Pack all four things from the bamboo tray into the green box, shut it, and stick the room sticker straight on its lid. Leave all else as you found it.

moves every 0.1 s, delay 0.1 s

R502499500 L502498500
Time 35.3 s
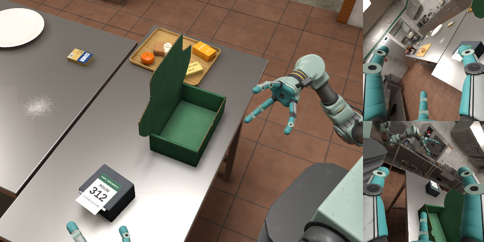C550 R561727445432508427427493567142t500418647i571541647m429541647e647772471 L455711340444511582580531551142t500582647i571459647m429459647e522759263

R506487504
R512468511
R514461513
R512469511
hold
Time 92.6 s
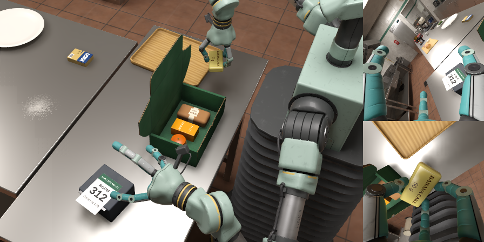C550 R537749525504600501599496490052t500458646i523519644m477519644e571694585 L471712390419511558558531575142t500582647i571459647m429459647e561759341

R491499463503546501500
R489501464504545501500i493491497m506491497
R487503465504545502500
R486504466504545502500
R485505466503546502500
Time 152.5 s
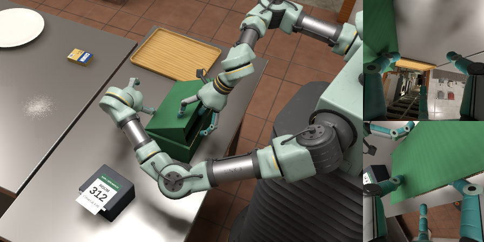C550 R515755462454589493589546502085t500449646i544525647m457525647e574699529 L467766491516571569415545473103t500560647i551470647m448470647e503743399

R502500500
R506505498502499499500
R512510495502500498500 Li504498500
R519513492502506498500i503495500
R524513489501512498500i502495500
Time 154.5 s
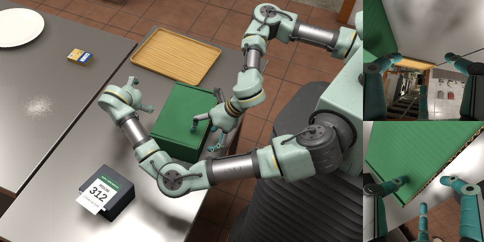C550 R525768458455589505588545483071t500456646i537522647m463522647e570705521 L465763491516571569415545473090t500553646i546473646m454473647e502742400

R532470492t500512500i490494500m510494500 L484468494t500495500i490506500m510506500
R543481491t500512500i490494500m510494500 L484472491t500496500i490506500m510506500
R539491492t500512500i490494500m510494500 L487480492t500489500i490506500m510506500
R526496496t500512500i490494500m510494500 Lt500489500i490506500m510506500
Rt500506500i495497500m505497500 L498494498t500488500i490506500m511506500
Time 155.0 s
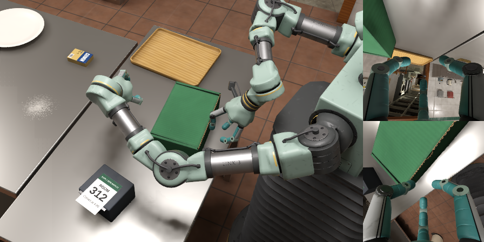C550 R536759455455589505588545483036t500474647i523513647m477513647e571697521 L459753489516571569415545473060t500541646i531482647m468482647e499733402

Rt500509497i488493495m512493495 Lt500489500i491505500m510506500
R502498500t500503500i497498500m503499500 Lt500489500i496503500m505503500
Rt500506498i492495497m508495497 Lt500499500m502501499
Rt500516492i481489488m520489488 Lt500492497i488507495m512507495
Rt500501500i498499500m502499500 Lt500497500i498501500m501501500
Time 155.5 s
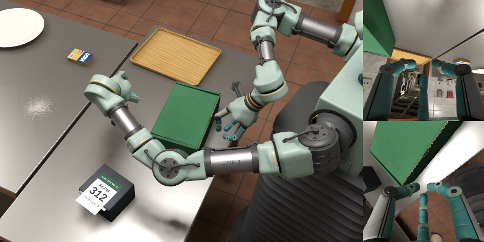C550 R538759455456590505588544483013t500485645i512507644m487507644e571696521 L459752489516571569415545473037t500528646i522487646m478487646e499732402

Rt500508497i490495495m510495495 Lt500493498i492504497m508504497
R502498499t500491504i509506505m491505505 Lt500486494i484509491m516509491
Rt500494503i508505504m492505504 Lt500501502i504498502m496498502
Lt500505503m491495504
R502499500
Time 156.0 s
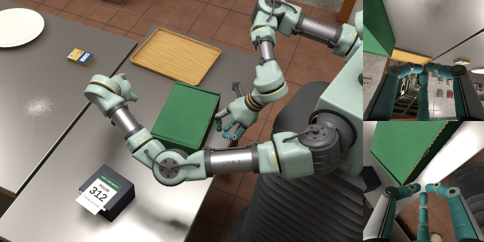C550 R538759455456590505588544483016t500484646i514508646m486508646e571696520 L459752489516571569415545473022t500521646i515491645m485491645e499732402

Ri501501501
hold
hold
B501503503
B502512511
L501499499 B504525522
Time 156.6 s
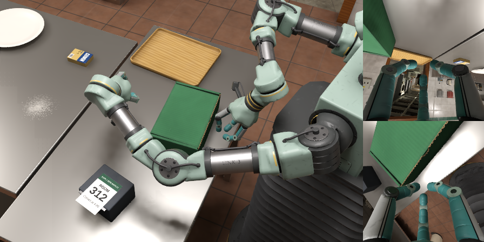C550 R538759455456590505588544483018t500483646i515509646m485509646e571696520 L459752488516571569415545473032t500524646i521488647m479488646e499732402

B505539533
B507549542
B507554548
B508555549
B507552545
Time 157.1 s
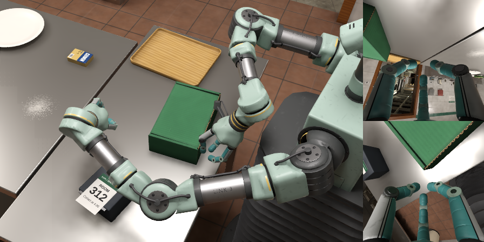C550 R523759430456590499589544494018t500483646i515509647m485509646e548696499 L440752455508571570419545463032t500524646i521488647m479488646e490732374

B506545539
B504533530
B503520518
hold
hold
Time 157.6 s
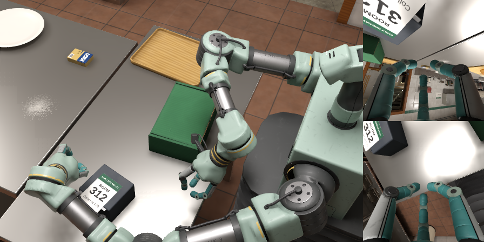C550 R510759402456590494590544505018t500483646i515509646m485509646e527696475 L425752416499570571424546454032t500524646i521488647m479488646e485732343

hold
hold
hold
hold
hold
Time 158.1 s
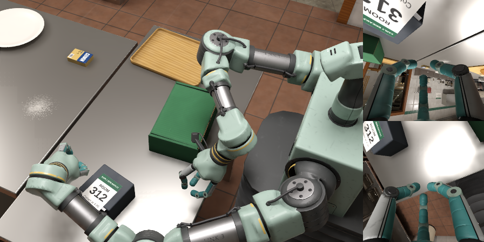C550 R511759403456590494589544504018t500483646i515509646m485509646e527696475 L426752417499571571424545454032t500524646i521488647m479488646e485732343

hold
hold
hold
hold
hold
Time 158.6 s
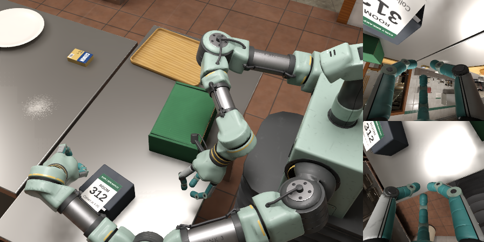C550 R511759403456590494589544504018t500483646i515509646m485509646e527696475 L426752418499571571424545454032t500524646i521488647m479488646e485732343

L504503488503498495500
L508508474506496489500
L515518454511493479500
L520525437514491471500
L524530426516490465500
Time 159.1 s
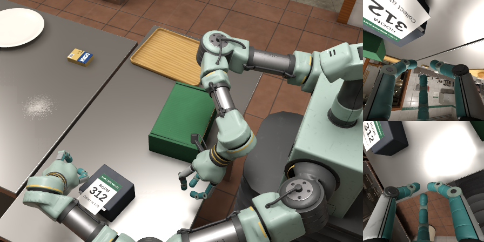C550 R510759403456590494589544504018t500483646i515509646m485509646e527696475 L427754412503567574429554454032t500524646i521488647m479488646e487734339

L524530423516491463500
L521525432514493467500
L517518445511495473500
L512510465507497482500
hold
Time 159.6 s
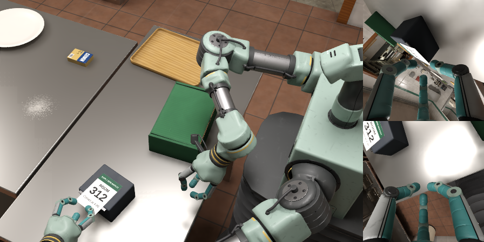C550 R510759403456590494589544504018t500483646i515509646m485509646e527696475 L435765386519547586465585461032t500524646i521488647m479488646e494740326

hold
hold
hold
hold
hold
hold
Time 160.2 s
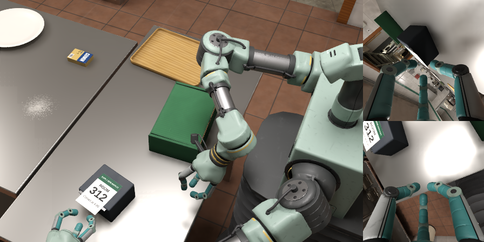C550 R510759403456590494589544504018t500483646i515509646m485509646e527696475 L436766381522543588473589463032t500524646i521488647m479488646e494740325

L503499501
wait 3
L503498501
hold
hold
L505500506
L507501512
L509502520
L511502525
L511501526
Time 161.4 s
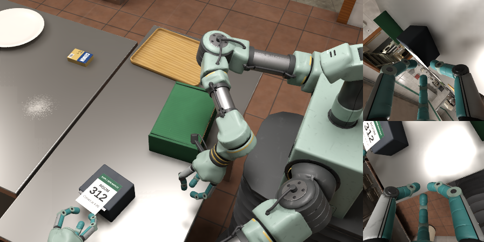C550 R510759403456590494589544504018t500483646i515509646m485509646e527696475 L437767383522543588473589463032t500524646i521488647m479488646e495741325

L510500524
L508499520
L507498515
hold
L504498505
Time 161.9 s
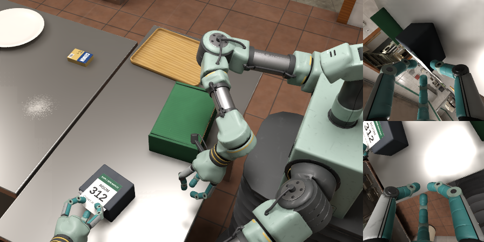C550 R510759403456590494589544504018t500483646i515509646m485509646e527696475 L440768392522543588473589463032t500524646i521488647m479488646e497745325

hold
hold
hold
Lt500496500i496502500m503502500
Lt500495500i495503500m504502500
Lt500495500i495503500m504502500
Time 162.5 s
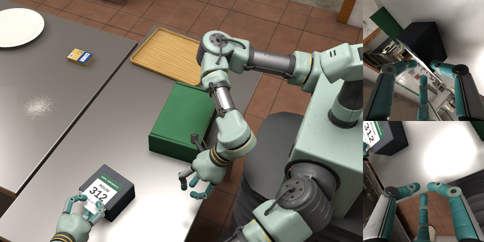C550 R510759403456590494589544504018t500483646i515509646m485509646e527696475 L441768393522543588473589463031t500523646i520489647m480488646e497746325

Lt500495500i495503500m504502500
Lt500495500i495503500m504503500
Lt500495500i495503499m504503500
Lt500495500i495503499m504503500
Lt500495500i495503500m504502500
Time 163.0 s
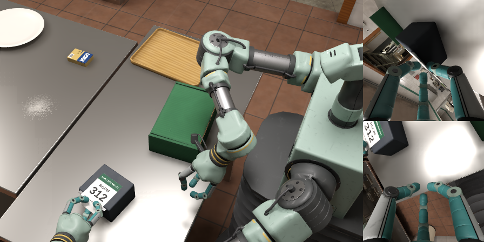C550 R510759403456590494589544504018t500483646i515509646m485509646e527696475 L441768393522543588473589463015t500515647i513493647m486492647e497746325

Lt500495500i496502500m504502500
Lt500495500i496502500m505502500
Lt500501500i495503500m505503500
Lm505503500
Li496504499m505503500
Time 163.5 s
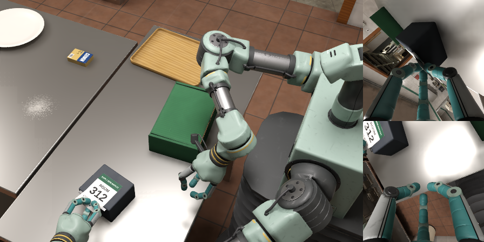C550 R511759403456590494589544504018t500483646i515509646m485509646e527696475 L441767393522543588473589463003t500510647i508494648m492495647e497746325

Lt500492496i492506494m507504495
Lt500485493i485510488m514507489
Lt500480490i479513483m519510484
Lt500483491
L501495499m518512486
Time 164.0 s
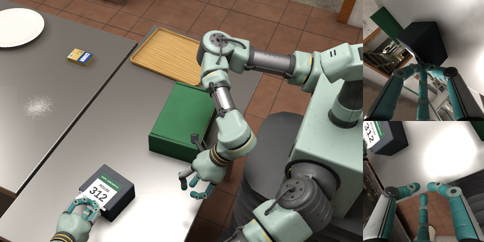C550 R511759403456590494589544504018t500483646i515509646m485509646e527696475 L441767393522542588473589464000t500508646i505495647m494495646e497746326

L501490498
L500481496
L500473494i481513485
L500467493e495488499
L501466494
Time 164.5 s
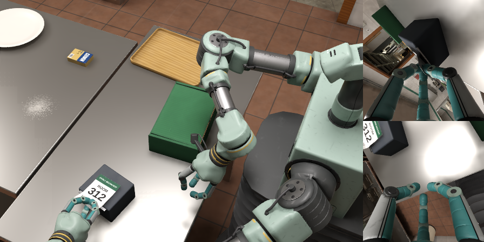C550 R510759403456590494590544504018t500483646i515509646m485509646e527696475 L440764392522543588473589464000t500507645i505496646m494496646e496744325

L501465495
L500467493
L496474487
L494483481
L494491483
